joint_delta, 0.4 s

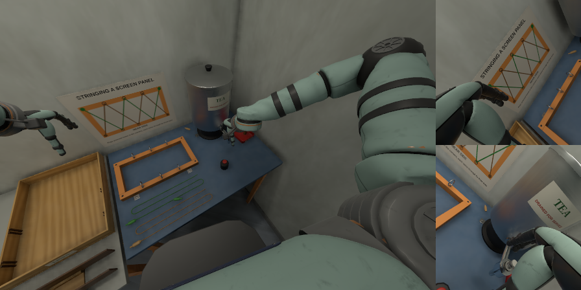R joints 97 64 -115 118 -154 54 -98, 480 -198 197, 0 0 -100, 100 9 0, 81, tips 12 -8 104, 20 87 105, 5 87 105. L joints 57 83 -40 121 95 -90 81, 469 292 356, 0 0 -100, -100 0 0, 81, tips 13 10 103, 18 -89 104, 3 -90 105. Torso joints 324. Head -17 49. Camera 94 -23 667, 59 -20 -79, -30 -95 2

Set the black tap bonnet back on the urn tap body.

R431495493469444350453499t500500500i500500500m500500500
